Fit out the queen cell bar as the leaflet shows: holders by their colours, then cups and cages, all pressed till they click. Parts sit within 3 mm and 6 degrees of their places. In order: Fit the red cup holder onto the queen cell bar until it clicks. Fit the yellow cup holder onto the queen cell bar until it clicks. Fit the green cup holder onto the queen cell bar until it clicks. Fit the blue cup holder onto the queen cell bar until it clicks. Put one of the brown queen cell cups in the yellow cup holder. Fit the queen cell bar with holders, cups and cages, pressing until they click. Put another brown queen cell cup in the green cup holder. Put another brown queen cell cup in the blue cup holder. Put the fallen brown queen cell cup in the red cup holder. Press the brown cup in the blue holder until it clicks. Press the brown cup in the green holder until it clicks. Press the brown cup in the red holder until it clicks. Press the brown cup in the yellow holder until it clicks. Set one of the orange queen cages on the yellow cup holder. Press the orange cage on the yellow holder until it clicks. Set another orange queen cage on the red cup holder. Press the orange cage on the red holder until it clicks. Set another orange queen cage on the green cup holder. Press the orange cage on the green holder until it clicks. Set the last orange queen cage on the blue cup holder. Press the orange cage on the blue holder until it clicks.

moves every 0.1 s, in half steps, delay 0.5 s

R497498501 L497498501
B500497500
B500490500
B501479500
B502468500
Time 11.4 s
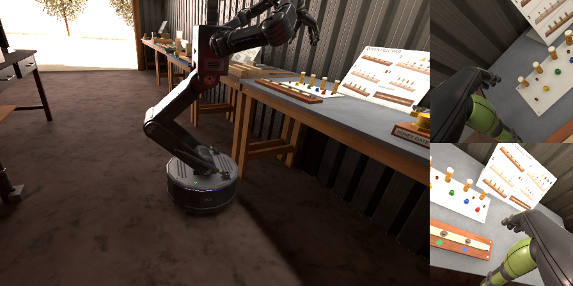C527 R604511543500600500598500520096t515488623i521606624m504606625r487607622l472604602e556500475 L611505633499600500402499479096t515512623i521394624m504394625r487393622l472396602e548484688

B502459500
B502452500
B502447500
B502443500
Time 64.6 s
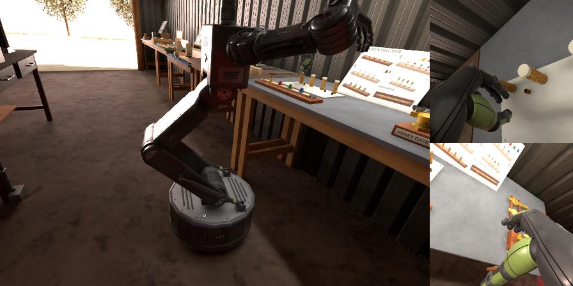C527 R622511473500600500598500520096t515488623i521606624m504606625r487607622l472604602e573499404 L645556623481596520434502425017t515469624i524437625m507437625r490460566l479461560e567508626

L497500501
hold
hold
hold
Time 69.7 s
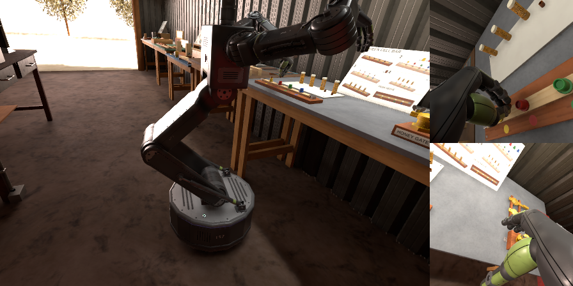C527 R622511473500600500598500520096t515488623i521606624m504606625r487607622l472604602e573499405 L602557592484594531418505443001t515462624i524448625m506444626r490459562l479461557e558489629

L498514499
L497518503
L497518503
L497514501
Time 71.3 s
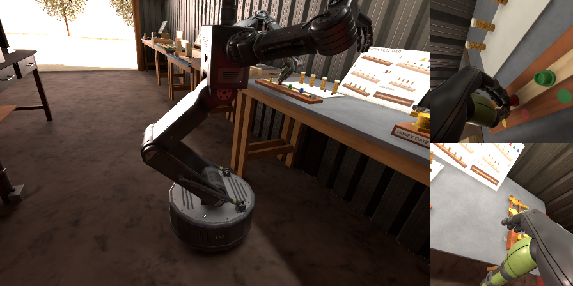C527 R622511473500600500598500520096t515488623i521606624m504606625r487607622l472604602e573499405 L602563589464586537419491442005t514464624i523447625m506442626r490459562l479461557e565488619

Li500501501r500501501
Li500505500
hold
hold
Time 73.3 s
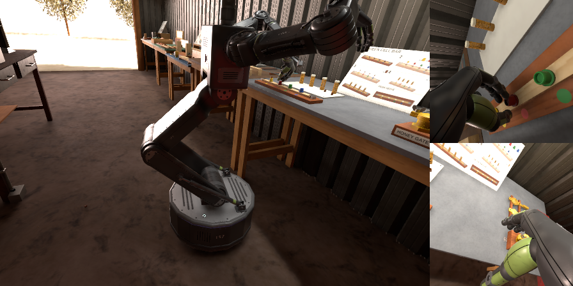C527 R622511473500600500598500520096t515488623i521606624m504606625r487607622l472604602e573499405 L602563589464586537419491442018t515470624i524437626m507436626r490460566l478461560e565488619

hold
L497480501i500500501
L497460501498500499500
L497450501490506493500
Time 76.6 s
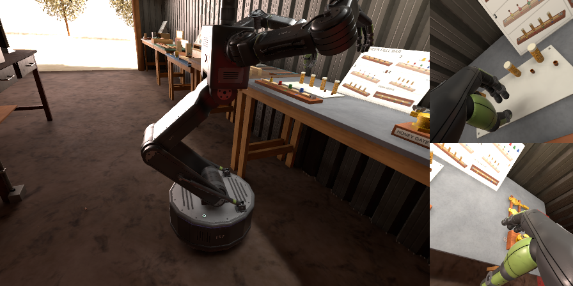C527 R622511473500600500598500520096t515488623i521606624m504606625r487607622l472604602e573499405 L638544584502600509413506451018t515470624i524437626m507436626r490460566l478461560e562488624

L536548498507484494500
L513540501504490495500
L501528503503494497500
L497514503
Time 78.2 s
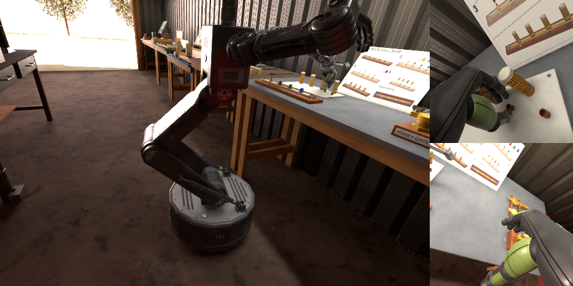C527 R622511473500600500598500520096t515488623i521606624m504606625r487607622l472604602e573499405 L668570582504597522431519430018t515470624i524437626m507436626r490460566l478461560e583508592

hold
Lt500495500i500507500m500506500
Lt500495500i500507500m500506500
Lt500500499i500507500m500501500
Lt500497499i499502499m499502499l501500499
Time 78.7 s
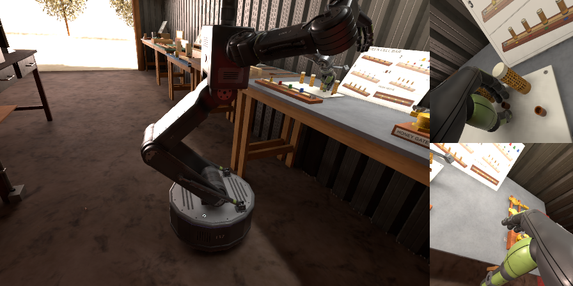C527 R622511473500600500598500520096t515488623i521606624m504606625r487607622l472604602e573499405 L668573582504597522431519431018t515470624i524437626m507436626r490460566l478461560e584510592

L497496501i499499499m499502498r500500498l501500498
L497480501t501494499i500500499m500504498
L493464501501502498500r500499498l500500498
L471454496501508498500
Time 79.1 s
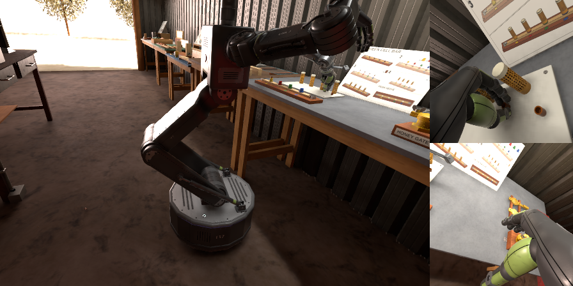C527 R622511473500600500598500520096t515488623i521606624m504606625r487607622l472604602e573499405 L668573582504597522431519431006t515465625i524445626m507443626r490460566l478461560e584510592

L443454491500514500500
L420462488499516502500
L406474486499516502500
L403480482500516500500e463456551
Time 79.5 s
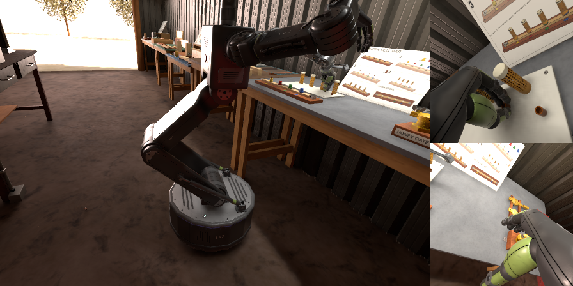C527 R622511473500600500598500520096t515488623i521606624m504606625r487607622l472604602e573499405 L668571582504597522431519431005t515465624i523446626m506443625r490460564l479461558e584509592

L403482482500518500500
L401484481499518502500t499496499m499503499r499500499
L400484483499518502500
L402484484499516502500
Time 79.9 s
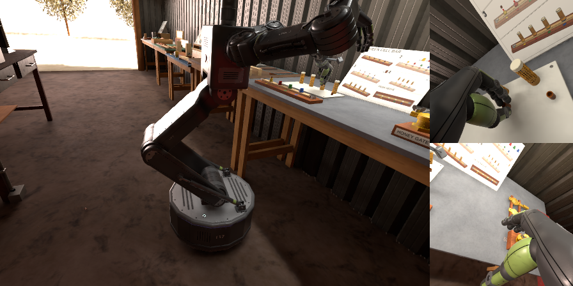C527 R622511473500600500598500520096t515488623i521606624m504606625r487607622l472604602e573499405 L658562580507597522425519437004t516464625i524446626m507443625r491459563l479461557e579499603

L407486484499516502500
L419488485499514502500
L433492489499512502500
L453500493501508503500
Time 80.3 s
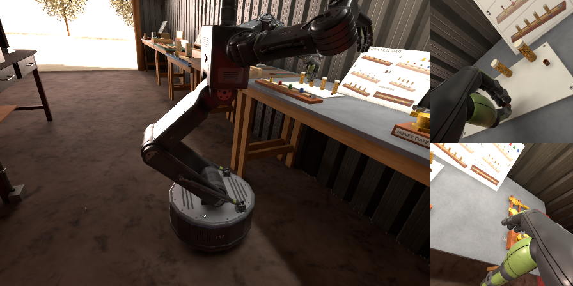C527 R622511473500600500598500520096t515488623i521606624m504606625r487607622l472604602e573499405 L637558576510597521417520448004t515464625i524446625m507443626r490459563l479461557e571491614

L473506497499506502500
L487504499
hold
hold
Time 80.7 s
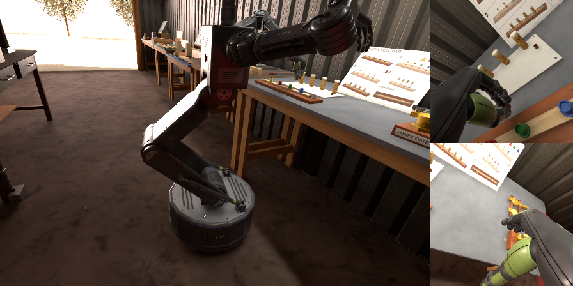C527 R621511473500600500598500520096t515488623i521606624m504606625r487607622l472604602e573499405 L618555572512597519412520458004t515464625i524447625m506443626r490459562l479461557e564486620

hold
L500502496514500504500
L502506490524500506500
L501512492518500503500
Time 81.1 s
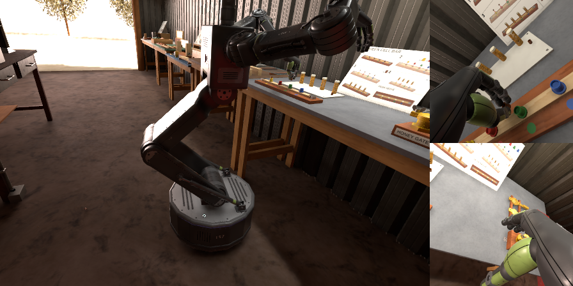C527 R622511473500600500598500520096t515488623i521606624m504606625r487607622l472604602e573499405 L611556571513598518409519462004t515464625i524447625m506443626r490459562l479461557e562486622

L498516499
L497518503
L497516503
L499512502500500500500
L500508500
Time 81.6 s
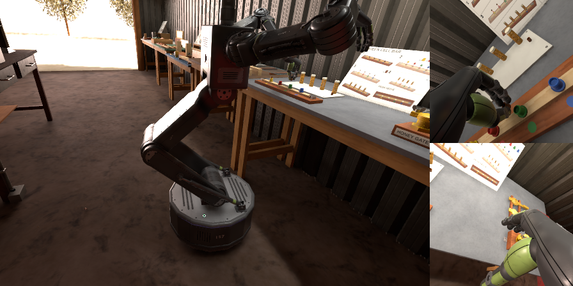C527 R622511473500600500598500520096t515488623i521606624m504606625r487607622l472604602e573499405 L611557570510596527409520464004t515464625i524447625m506443626r490459562l479461557e566485617

L497506501
L497504501t500497499
Lt500499500m500501500
Lt500502500i500498500m500498500
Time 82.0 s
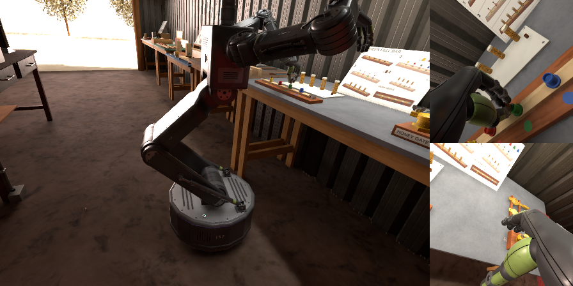C527 R622511473500600500598500520096t515488623i521606624m504606625r487607622l472604602e574499405 L611561570510595530409521464004t515464625i524447625m506443626r490459562l479461557e568487615

Lt500504500i500496500m500496500
Lt500506500i500494500m500494500
Li500491500m500493500r500500502l500500501
Lm500496500l500500502
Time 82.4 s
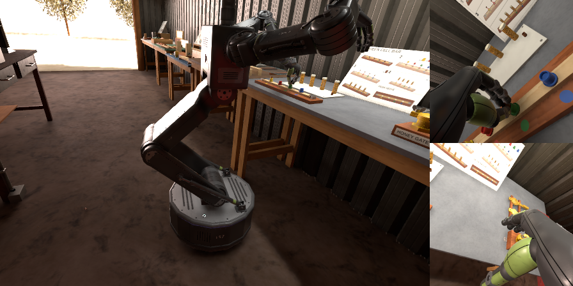C527 R622511473500600500598500520096t515488623i521606624m504606625r487607622l472604602e573499405 L612563570510595530409521464003t515463624i524447625m506444625r490459562l479461557e569488614

Lm500499500r500500502
Lr500500502l501500502
hold
hold
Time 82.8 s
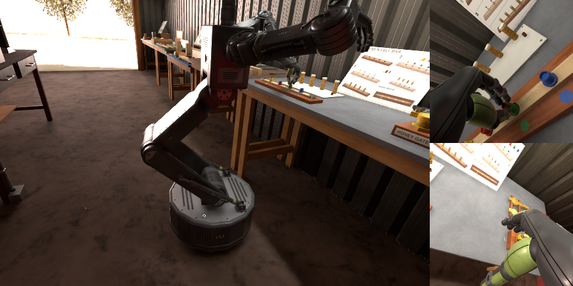C527 R622511473500600500598500520096t515488623i521606624m504606625r487607622l472604602e573499405 L612563570510595530409520464010t515467624i524443625m506440625r490459562l479461557e569488614

L497482501
L504466502
L533470499498502499500
L567484496498504499500e506498492
L586494493497506501500e514504482
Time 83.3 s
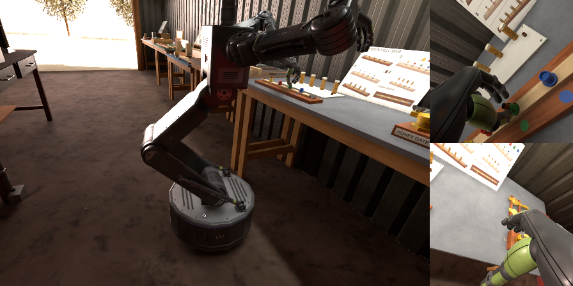C527 R622511473500600500598500520096t515488623i521606624m504606625r487607622l472604602e573499405 L612563570510595530409520464018t515470625i524436625m506436625r490459566l479461560e569488614

L592500494496506500500
L595502493496506498500
L595502493497506497500
L595504493497506497500
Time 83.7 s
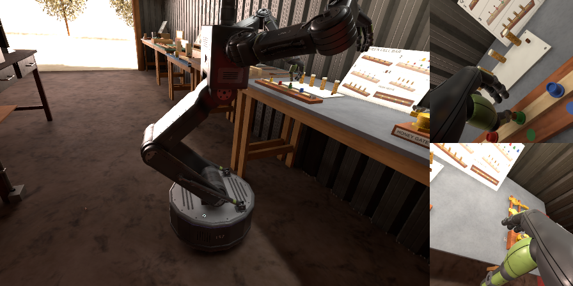C527 R621511473500600500598500520096t515488623i521606624m504606625r487607622l472604602e573499405 L617558569510595529409520465018t515470625i524436625m506437625r490459566l479461560e568486615

L595506493496506498500
L592506494496506498500
L590506493496506498500
L577508494
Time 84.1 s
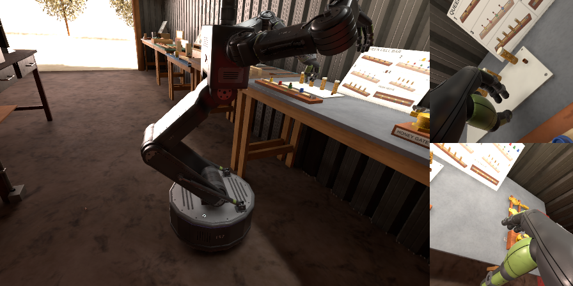C527 R622511473500600500598500520096t515488623i521606624m504606625r487607622l472604602e573499405 L638558568511596527407519468018t515470625i524436625m506437625r490459566l479461560e572488610

L561512496497504497500
L538514497
L515516500
L502510501
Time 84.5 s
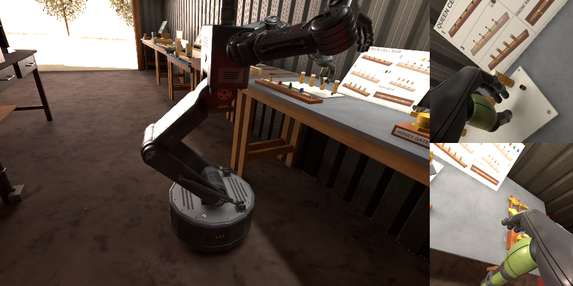C527 R622511473500600500598500520096t515488623i521606624m504606625r487607622l472604602e573499405 L658559566512596524406518472018t515470625i524436625m506437625r490459566l479461560e577494603

hold
hold
L497516501
L495534502
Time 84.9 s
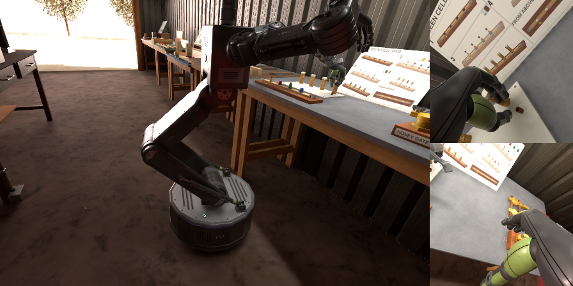C527 R622511473500600500598500520096t515488623i521606624m504606625r487607622l472604602e573499405 L670562564513597522405519473018t515470625i524436625m506437625r490459566l479461560e582501596

L495536502
L497528503
L497520501
L497512501
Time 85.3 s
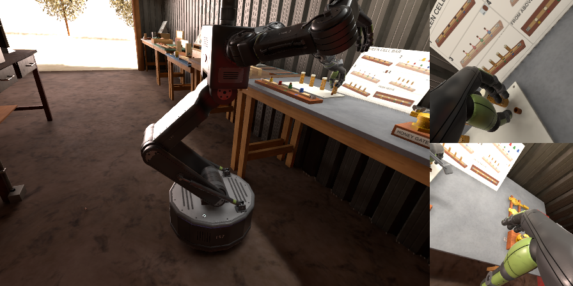C527 R622511473500600500598500521096t515488623i521606624m504606625r487607622l472604602e573499405 L670564565513597522406519474018t515470625i524436625m506437625r490459566l479461560e582502595

hold
hold
Lt500494500i500504500m500505500
hold
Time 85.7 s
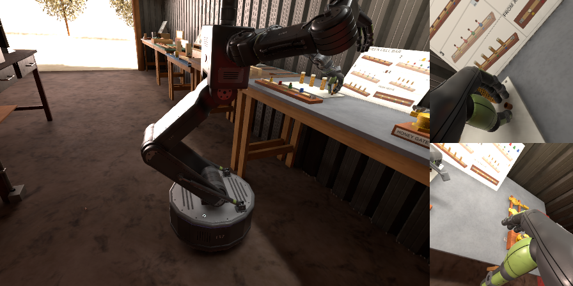C527 R622511473500600500598500520096t515488623i521606624m504606625r487607622l472604602e573499405 L670572565513597522405519473018t515470625i524436625m506437625r490459566l479461560e583506595

Lt500494500i500505500m500505500
Lt500495500i500505500m500505500
Lt500495500i500505500m500506500
Lt500500499i500505500m500500499
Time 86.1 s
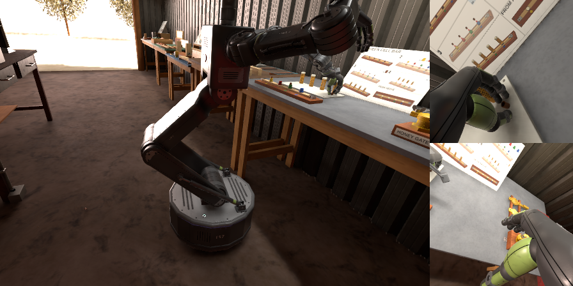C527 R622511473500600500598500520096t515488623i521606624m504606625r487607622l472604602e573499405 L670573565513597522405519474018t515470625i524437625m506437625r490459566l479461560e583507595

Li500505500
Lt500494498i499501499m500504498
L497496501t501492499m500505499r500500499l500500499
L497478501i499500499r500500498l500500498
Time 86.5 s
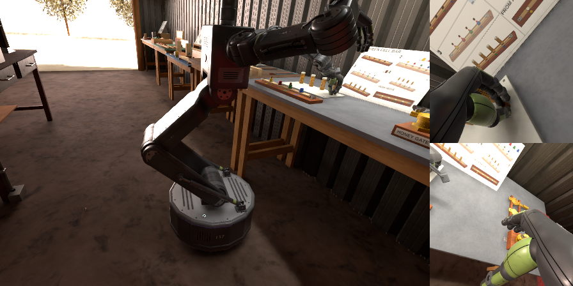C527 R622511473500600500598500520096t515488623i521606624m504606625r487607622l472604602e573499405 L670573565513597522406519474006t515464625i524443625m506442626r490459566l479461560e583507595

L494460499t500494499r500500497
L466452492500502500500l500499498
L437454484
L415462479500504500500
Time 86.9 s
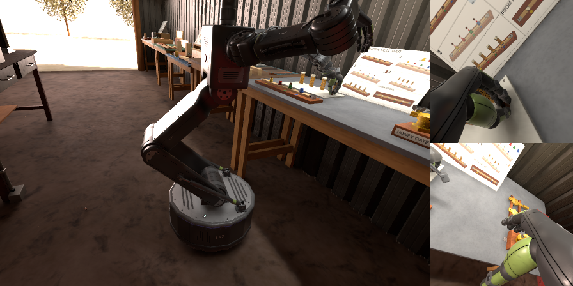C527 R622511473500600500598500520096t515488623i521606624m504606625r487607622l472604602e573499405 L670573565513597522405519474004t515464624i524446625m506443626r490459566l479461560e583507595

L404472476
L400476474499502502500
L401478473499502502500
L399480472499504502500
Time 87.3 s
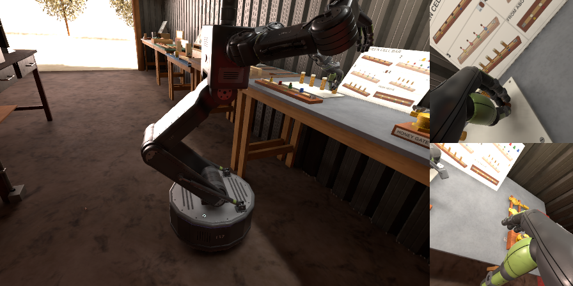C527 R622511473500600500598500520096t515488623i521606624m504606625r487607622l472604602e573499405 L665565563514597522405519474004t515462625i524445625m506443626r490459563l478460557e581502597

L401482473
L412484477502502501500
L427488482502502501500e492476494
L449498487499502502500e496486494
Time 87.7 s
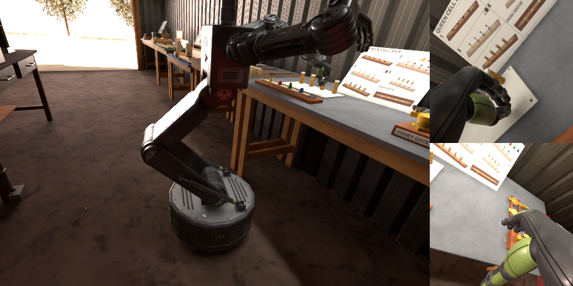C527 R621511473500600500598500520096t515488623i521606624m504606625r487607622l472604602e573499405 L645559558514597521405519476004t515462625i524445625m506443626r490459563l478460557e577493604

L469504491
L486504498
hold
hold
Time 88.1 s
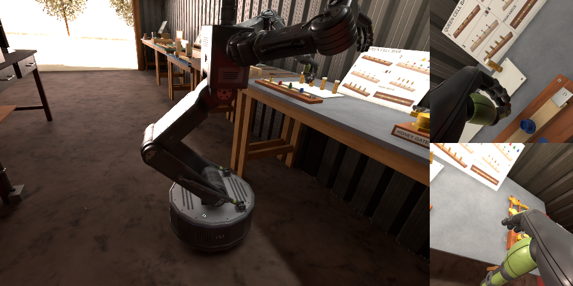C527 R622511473500600500598500520096t515488623i521606624m504606625r487607622l472604602e573499405 L626556552515596522404520479004t515462625i524445625m506443626r490459563l478460557e573487606

hold
L498504495516500503500
L499508493531500505500
L499512493523500503500
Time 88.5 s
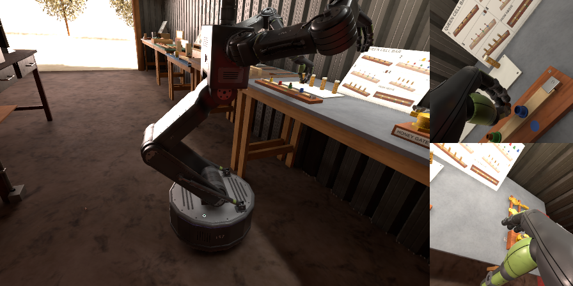C527 R622511473500600500598500520096t515488623i521606624m504606625r487607622l472604602e573499405 L620556550515597521404519479004t515462625i524445625m506443626r490459563l478460557e573485605

L498516499508500501500
L497518503
L497516503
L497512501
L500508500
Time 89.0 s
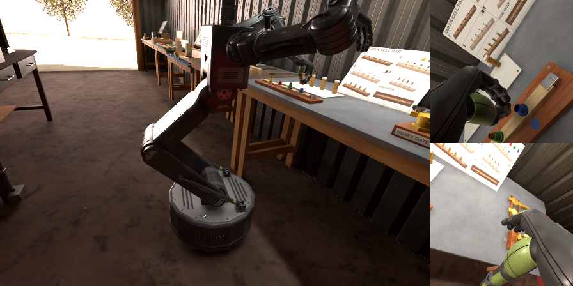C527 R622511473500600500598500521096t515488623i521606624m504606625r487607622l472604602e573499405 L620557550513594532404519482004t515462625i524445625m506443626r490459563l478460557e575484599

L499506502
L497504501t499496499i500501500m500503499
Lt500499500m500501500
Lt500501500i500499500m500499500
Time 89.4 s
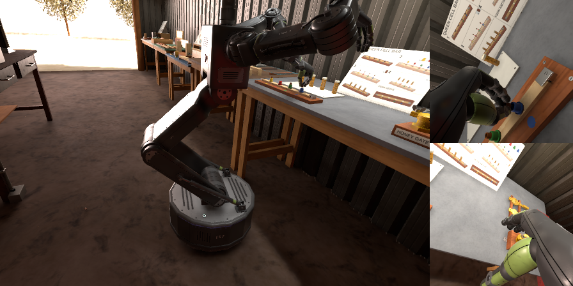C527 R622511473500600500598500520096t515488623i521606624m504606625r487607622l472604602e574499405 L620561550512593535403519482004t515462625i524445625m506443626r490459563l478460557e577486596

Lt500503500i500497500m500497500
Lt500505500i500494500m500495500
Lt500507499i500492500m500493499r500500501l500500501
Lt500505499i500495500m500496499r500500502
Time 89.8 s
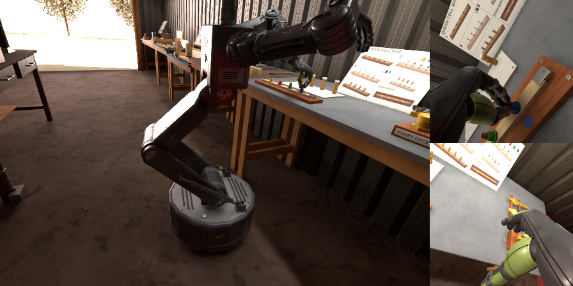C527 R622511473500600500598500520096t515488623i521606624m504606625r487607622l472604602e573499405 L620563550512593535404519482004t515463625i524445625m506443626r490459563l478460557e577487596

Lt500502499m500499499l500500502
Lr500500502
Lm500501500
Ll501501501
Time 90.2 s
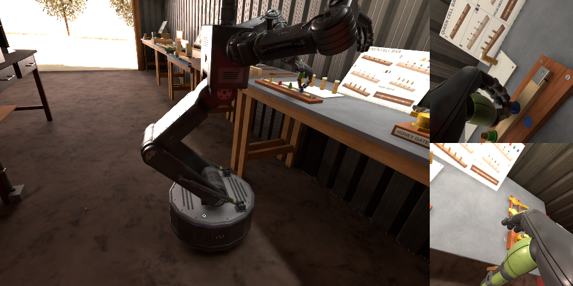C527 R622511473500600500598500520096t515488623i521606624m504606625r487607622l472604602e573499405 L620563550512593535403519482010t515466625i524442625m506439626r490459563l478460557e577487596

hold
hold
L497480503
L497458503
L491440507498502506500
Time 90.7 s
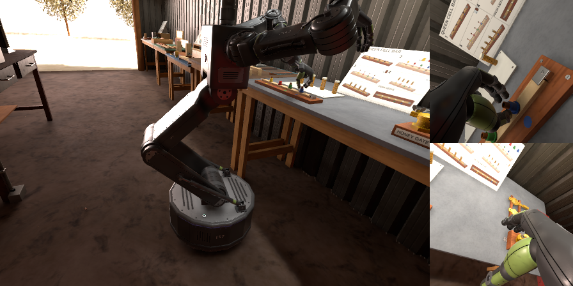C527 R622511473500600500598500520096t515488623i521606624m504606625r487607622l472604602e573499405 L620563550512593535403519482018t515470624i524437625m506436625r490459566l478461559e577487596

L484428513496506514500
L473430521493508521500
L465438526492510529500
L458448532491512531500
L455456535490514533500
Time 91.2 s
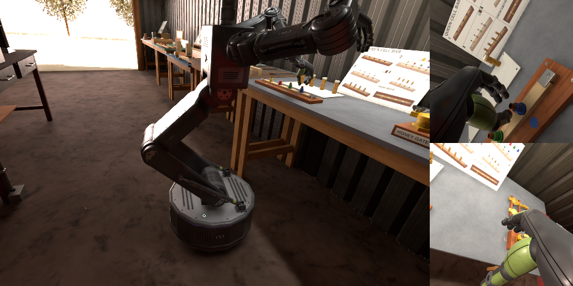C527 R622511473500600500598500520096t515488623i521606624m504606625r487607622l472604602e573499405 L620557550512593535403519482018t515470624i524437625m506436625r490459566l479461560e576485597

L451462538490514533500
L446470540490512533500
L443478541493512532500
L442482543493512532500
